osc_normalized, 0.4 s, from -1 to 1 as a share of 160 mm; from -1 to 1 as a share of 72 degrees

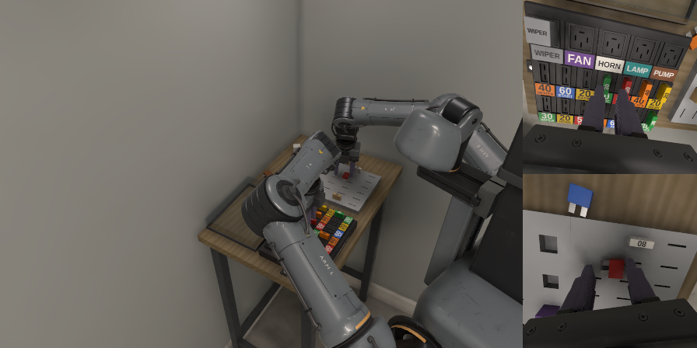R 638 -316 40, 4 -7 -100, -80 -60 1, 43. L 516 -30 97, 2 -5 -100, 30 -95 5, 19. Base. Camera -74 531 948, 63 -44 -64, -61 -79 -7

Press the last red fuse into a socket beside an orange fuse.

[0.027, 0.009, 0.005, 0.017, 0.049, 0.629, 0.08, -0.075, -0.250, 0.303, -0.363, -0.136, 0.031, 0.57, 0.000, 0.000, 0.000]
